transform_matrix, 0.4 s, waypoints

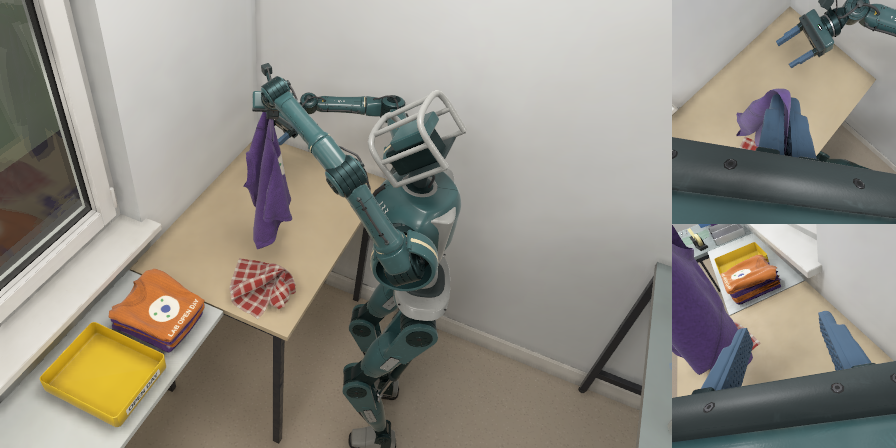R 540 -364 326, 58 74 -35, 79 -62 1, 66. L 485 -143 609, 19 -64 -74, -97 -23 -5, 3. Base. Camera 191 1342 1649, 3 -71 -70, -99 -12 7
right matrix: 0.207 0.786 0.582 0.540 0.279 -0.618 0.735 -0.364 0.938 0.010 -0.348 0.326; gripper: 0.066
left matrix: 0.141 -0.971 0.194 0.485 -0.732 -0.234 -0.640 -0.143 0.667 -0.051 -0.743 0.609; gripper: 0.003
base: 0.000 0.000 0.000

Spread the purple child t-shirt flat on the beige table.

left gripper: 0.005
